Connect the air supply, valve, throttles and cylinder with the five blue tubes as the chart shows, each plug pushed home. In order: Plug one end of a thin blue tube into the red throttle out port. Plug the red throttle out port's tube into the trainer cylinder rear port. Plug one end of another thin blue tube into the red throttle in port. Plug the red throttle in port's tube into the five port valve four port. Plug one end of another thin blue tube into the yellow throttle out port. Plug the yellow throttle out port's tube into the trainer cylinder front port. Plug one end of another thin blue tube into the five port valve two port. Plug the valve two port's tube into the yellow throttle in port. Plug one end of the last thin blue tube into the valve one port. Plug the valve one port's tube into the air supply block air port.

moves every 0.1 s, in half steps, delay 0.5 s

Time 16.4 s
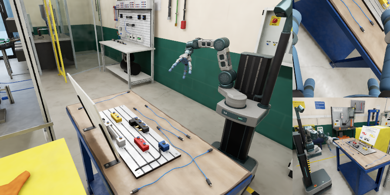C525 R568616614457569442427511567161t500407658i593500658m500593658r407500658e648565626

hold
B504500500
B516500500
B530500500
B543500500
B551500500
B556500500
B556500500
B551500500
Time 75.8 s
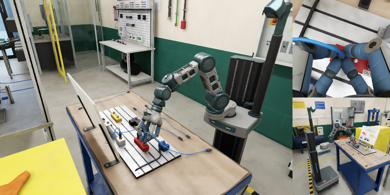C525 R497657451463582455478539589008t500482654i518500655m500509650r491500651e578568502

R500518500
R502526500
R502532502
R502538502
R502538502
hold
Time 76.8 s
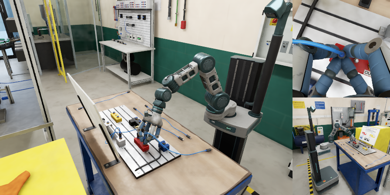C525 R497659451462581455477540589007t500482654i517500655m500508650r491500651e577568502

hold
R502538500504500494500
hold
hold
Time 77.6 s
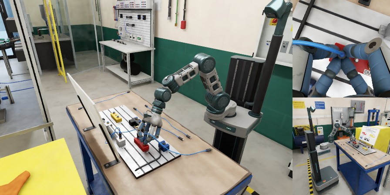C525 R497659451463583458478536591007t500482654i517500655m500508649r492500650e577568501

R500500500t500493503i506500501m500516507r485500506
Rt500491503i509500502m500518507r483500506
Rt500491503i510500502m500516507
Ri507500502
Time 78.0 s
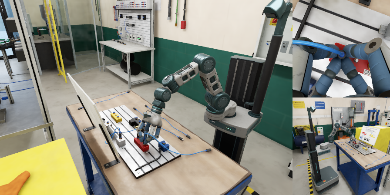C525 R497659451464584459479535591007t500482654i518500655m500508650r491500651e577568501

Rt500499501i502500501r495500502
Rt500501500m500503501r495500502
Rm500504501r495500502
Rr494500502
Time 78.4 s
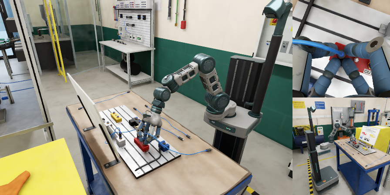C525 R497659451465585460480535591027t500475657i523500656m500521655r479500656e577568501

R502498502t500497500i502500500m500508502r492500502
R508484508500500498500r493500501
R514466516500496498500m500508502r498500500
R519448521502486502500m500502500r502500499
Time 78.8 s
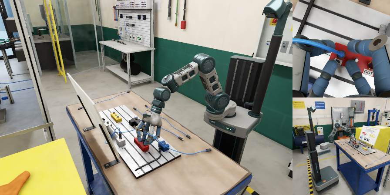C525 R497658451465585460480535591032t500473658i527500658m500524657r474500657e577568501

R521440521506476506500m500499499
R522440517508464510500m500497499
R518446510510454514500
R516450506512448518500
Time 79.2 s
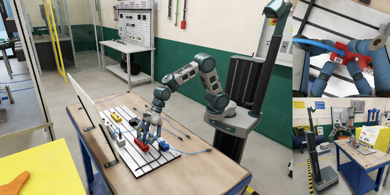C525 R498656452466585460479535591041t500471658i529500658m500531658r468500659e580567502

R516454500513442522500
R518458496513440522500
R518464496511442522500
R522470495511442522500
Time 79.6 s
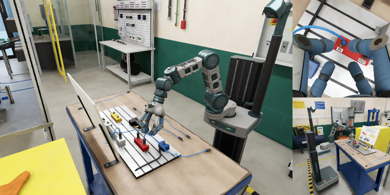C525 R503642456470585456454528585041t500470658i529500658m500530658r470500658e585564507

R526474493511440522500
R530478493511440520500
R534482493511440520500
R538486491512440518500
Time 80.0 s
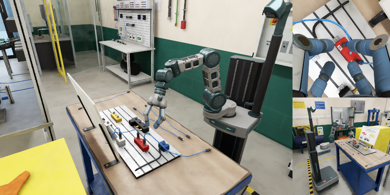C525 R507633456475585453420510559041t500470658i529500658m500530658r470500658e587563511

R542488489512440518500
R542492491512440516500
R546494491510440516500
R548496491510440514500
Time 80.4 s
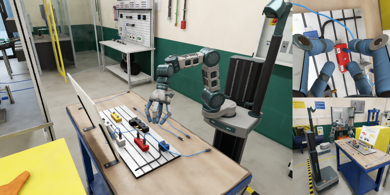C525 R514628455483585451402491518041t500470658i529500658m500530658r470500658e587562512

R552498491510438514500
R552500491508438512500
R554502493508438512500
R554504495508438510500
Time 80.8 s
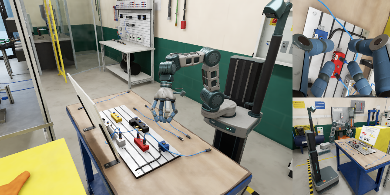C525 R522626453492588453405479478041t500470658i529500658m500530658r470500658e588562513

R556508493506436508500
R554512495506436506500
R552516497506438506500e492504482
R550522499504436504500e491506478
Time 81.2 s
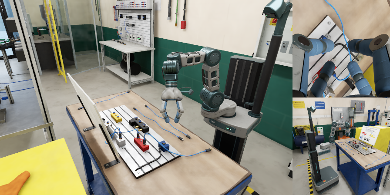C525 R533626451503590457427473437041t500470658i529500658m500530658r470500658e588562513

R548528499504436500500e483506480
R544532501504436498500e477508479
R542536503504438494500
R542542503502438490500
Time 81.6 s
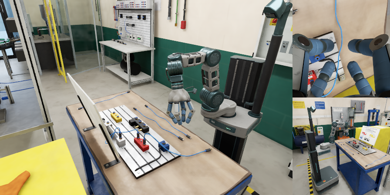C525 R546628451515593466466472410041t500470658i529500658m500530658r470500658e587562510

R540548505500438488500
R538556507498438484500
R534564505499440480500
R528572505497446476500
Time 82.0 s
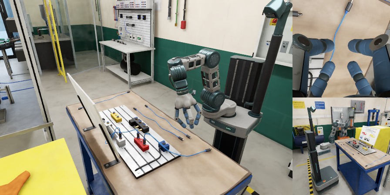C525 R556634451528594479512475404041t500470658i529500658m500530658r470500658e583564505

R526572505497454474500
R522562507497464478500
R514550504496472484500
R508528502
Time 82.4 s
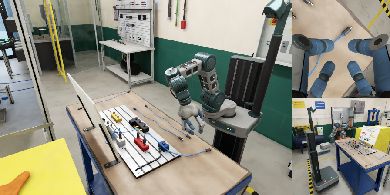C525 R565645453544590496551471419041t500470658i529500658m500530658r470500658e574569498

R502508500500496498500
hold
hold
R518502488500500494500
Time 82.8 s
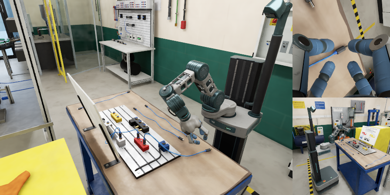C525 R571660454559580511569458441041t500470658i529500658m500530658r470500658e565578490

R541506477502500488500
R547516471504500486500
R541524475504500486500
R528528483502500490500
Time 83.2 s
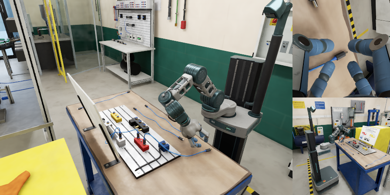C525 R571661454559579513570457442041t500470658i529500658m500530658r470500658e564579490

R518528490t500501499i498500499m500499499r501500499
R508522496t500504499i493500498m500494498r506500498
R500516500t500505500i496500500m500495500r505500500
R496512500t500502500i496500499m500496499r504500499
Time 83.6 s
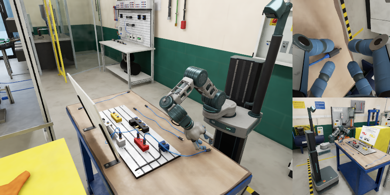C525 R579663450565574514566453442040t500470658i529500658m500530658r470500658e564584483

R496510498t500504498i491500496m500491497r508500497
R498512498t500507497i484500493m500485494r513500495
R498512498m500486494
R498510498m500491496
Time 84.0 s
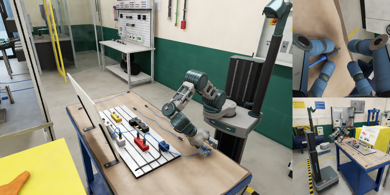C525 R582669448568572515565451441035t500473657i526500657m500527657r473500656e564585481

Ri497500499m500497499
hold
hold
R498502498
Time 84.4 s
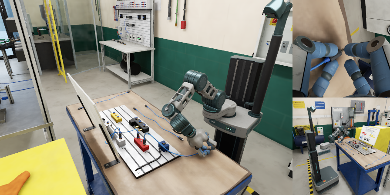C525 R582670448568572515565451442014t500480654i512500652m500514652r481500654e563586481

R498496498500502500500
R494480498498506504500
R486462500498514508500
R474438503496524514500t500502499i503500501m500503501r504500498
R460424505494536518500t500499501i507500504m500507503r500500499
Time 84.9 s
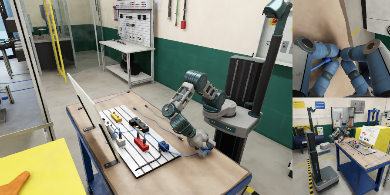C525 R582670448568572515565451442013t500480654i511500652m500512652r481500654e563586481

R442422506494548518500i507500503
R426430504494558514500t500501500i504500502m500504502r502500499
R414448504494564508500t500503499i499500500m500499500r504500499
R408464506494566504500t500504497i496500498m500497498r505500498
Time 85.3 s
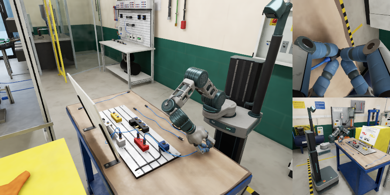C525 R577660448563578504560455434015t500479655i512500652m500513652r480500655e566580487

R402480505494566498500t500505497i495500497m500495497r506500497
R398492505492566494500t500506497i495500497m500495497r507500497
R398502505490564490500i495500497m500495497r509500496
R402508505490562488500m500496499
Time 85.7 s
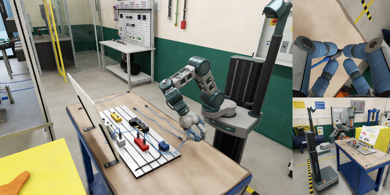C525 R563648448552583479536456418021t500478656i517500654m500518655r480500655e570571501

R412518504490556484500t500507497i497500499m500497499
R426526504492546484500r508499497
R444532505492532488500r508499497
R460532503494520492500
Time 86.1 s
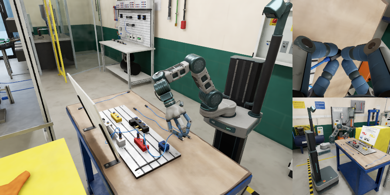C525 R541645448538579452492452413015t500479655i512500652m500513652r481500654e565571510

R478522501498510496500
Rt500503499i502500501m500502501r504499498
Rt500501500i506500503m500506503r500499500
Rr500499500
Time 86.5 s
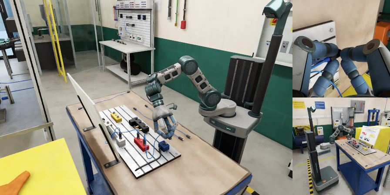C525 R525650449528572437458450424014t500480655i511500651m500512652r481500655e557576515

Rr501499500
Rr501499500
R500504502498500500500t500501500i503500501m500503501r500499500
R500506504r500499500
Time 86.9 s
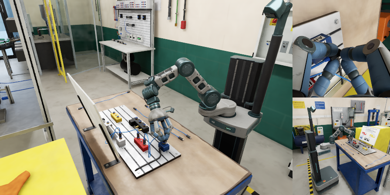C525 R522653449527571435454450427017t500479655i514500653m500515653r480500655e555578516

R498508504i502500501m500502501r501499500
R498508502498500498500r501499500
R500508502494500498500r501499500
R500506504492500498500r501499499
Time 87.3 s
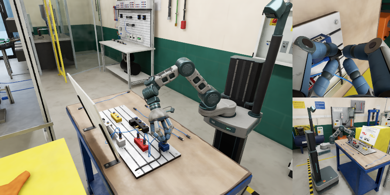C525 R522653449527570434454449427021t500479656i517500655m500518655r478500656e555578516

R498508504492500496500
R498512502490500496500t500500501i501500501r501499500
R498514502490500496500m500501501
R500512502492500496500r500499501
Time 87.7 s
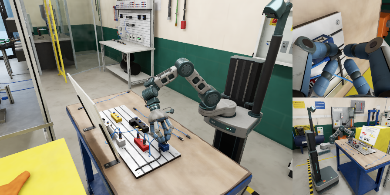C525 R522655449527569433453448428022t500479656i519500655m500520655r478500656e554579517

R500508500t500499500r501500500
hold
hold
hold
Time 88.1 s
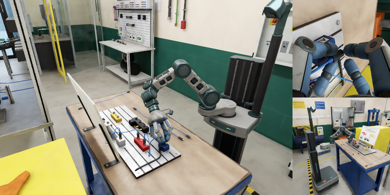C525 R522656450529563428452445432023t500479657i519500656m500520656r479500656e550582519

R500484500498496512500
R500466500497488524500t500508496i487500493m500487493r514500493
R500448500497482536500t500522488i469500480m500469480r532500480
R498440502497480542500t500530480i459500467m500459467r541500467
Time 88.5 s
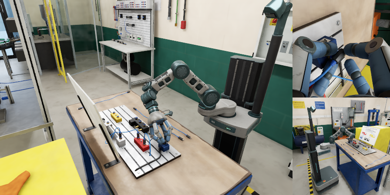C525 R522657450530562427451444433024t500478656i520500656m500521656r478500657e549583519

R498434508499478550500t500522487i474500481m500475482r531500477
R496432514501476556500t500520489m500477484r530500479
R493434522502476558500i475500481
R489438528505478556500t500523486i470500476m500473479r534500474
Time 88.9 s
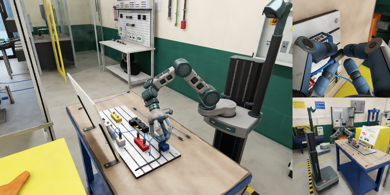C525 R522651450525565428466436431010t500482654i512500652m500511651r484500654e555578519

R483444536509480556500t500526482i467500471m500469473r538500469
R479452545512482558500t500522486i471500477m500474479r532500476
R472464557516484558500t500519489i474500481m500477483r529500480e578480500
R466474569523488557500t500522486i470500476m500473478r533500475
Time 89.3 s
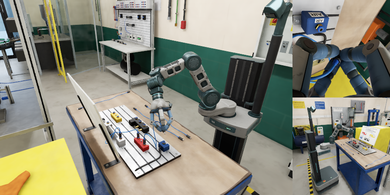C525 R520635454508572431511431428008t500483654i510500651m500509650r485500654e569568520

R460488575529490555500i472500479m500475481
R454502581533488551500t500526483i468500474m500471476r537500470
R456518575537486547500t500528480i465500468m500467471r541500464
R462532563541482543500t500530479i463500466m500466469r542500462
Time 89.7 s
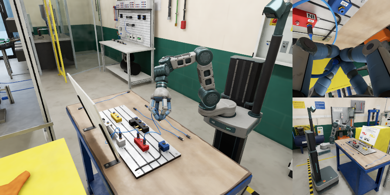C525 R515627463487576437542447427007t500483654i510500651m500509650r485500654e585562521

R473546543545478537500
R479558529547474533500
R486562518545472525500
R494560508542472519500
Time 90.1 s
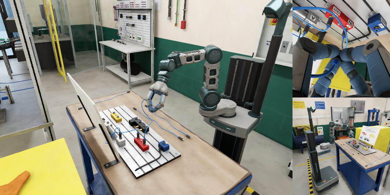C525 R505627480462579452563484424007t500483654i510500651m500509650r485500654e596560521

R498552500536476515500
R500544496528482511500
R502524496516490504500
Rt500528481i465500469m500468472r540500465
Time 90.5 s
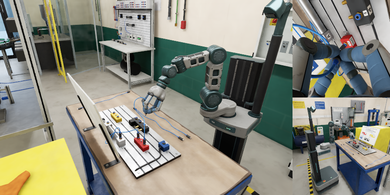C525 R500638488450581469576524439007t500483654i510500651m500508650r485500654e599560518

Rt500524485i471500476m500473479r535500473
R500500498t500521488i474500481m500477483r531500478
hold
hold
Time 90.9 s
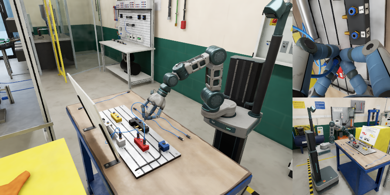C525 R500647488447582479581540457007t500483654i510500651m500508650r485500654e597561515

R498500500502500490500
R494498500507500480500
R492498502511500474500
R494498502513500470500
R494498500511500472500
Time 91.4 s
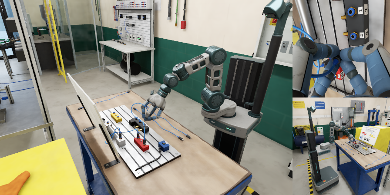C525 R500647488447582479581540457007t500483654i510500652m500509651r485500654e597561515

R494498502509500476500
R496500502506500486500
hold
hold
